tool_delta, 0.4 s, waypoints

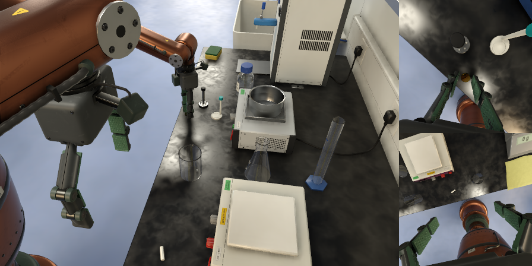R -149 366 309, 0 100 0, -17 0 -99, 138. L -56 723 973, 0 100 0, 36 0 -93, 36. Camera 745, -1 65 76, 100 1 0

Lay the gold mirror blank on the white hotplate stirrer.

R500500500 L500501501500500500485
